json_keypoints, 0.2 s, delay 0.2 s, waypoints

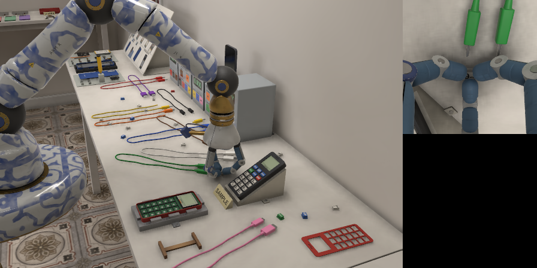R 555 -134 4, 0 -1 -100, 85 53 0, 8, tips 0 -12 132, 11 6 132, -10 6 132. Base. Camera 188 -949 567, 32 83 -45, 93 -36 0
{"arm": {"points": [554.5, -133.1, 123.9, 542.5, -141.5, 4.0, 566.6, -126.5, 3.9], "thumb": [0.0, -12.4, 132.2], "index": [10.5, 6.2, 131.9], "middle": [-10.3, 6.2, 132.0]}, "base": [0.0, 0.0, 0.000]}

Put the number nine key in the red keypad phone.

{"arm": {"points": [548.3, -137.8, 144.9, 539.8, -143.6, 24.9, 556.8, -133.1, 24.8], "thumb": [0.0, -4.3, 127.3], "index": [0.5, 0.3, 124.0], "middle": [-0.3, 0.3, 124.0]}}
